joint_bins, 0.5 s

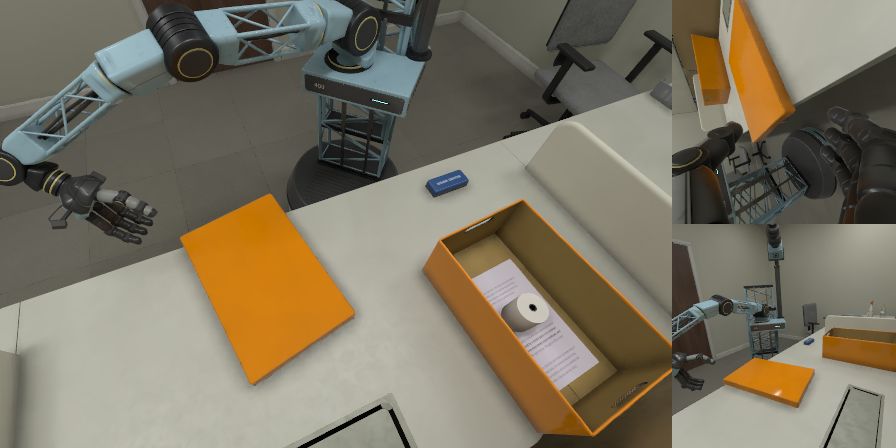R joints 27 74 -20 44 53 110 35, 783 -298 88, -14 80 -58, 12 -57 -81, 112, tips 0 -68 176, 30 66 178, 0 66 178, -30 66 178. Torso joints 406. Camera 1024 318 793, -51 -18 -84, -36 93 2

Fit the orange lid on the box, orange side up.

127 130 129 133 127 123 125 187 128 128 128 128 128 128 128 128 128 128 128 128 128
